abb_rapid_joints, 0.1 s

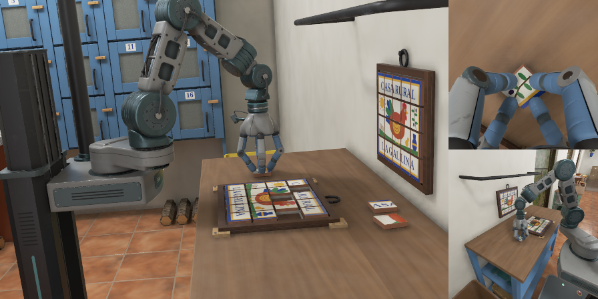R joints 43 -72 16 120 0 44 30, 471 45 850, 0 0 -100, 100 -3 0, 29, tips 0 -24 158, 24 0 157, 0 25 157, -24 0 158. Torso joints 542. Base. Camera 354 -1337 1224, 1 97 -22, 100 -3 -8
MoveAbsJ [42.9,-71.6,16.2,120.3,0.1,43.7,30.2], vmax, fine, tool0;
g_MoveTo 29.5;
Set_thumb [0.0,-24.0,157.6];
Set_index [24.4,0.0,157.4];
Set_middle [0.0,24.5,157.5];
Set_ring [-24.1,0.0,157.7];
Set_torso [541.7];
Set_base [0.0,0.0,0.0];

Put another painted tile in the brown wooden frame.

MoveAbsJ [43.9,-71.2,14.2,120.5,0.1,45.1,30.9], vmax, fine, tool0;
g_MoveTo 14.6;
Set_thumb [0.0,-10.0,151.4];
Set_index [5.5,0.0,148.2];
Set_middle [0.0,5.5,148.4];
Set_ring [-5.1,0.0,148.6];
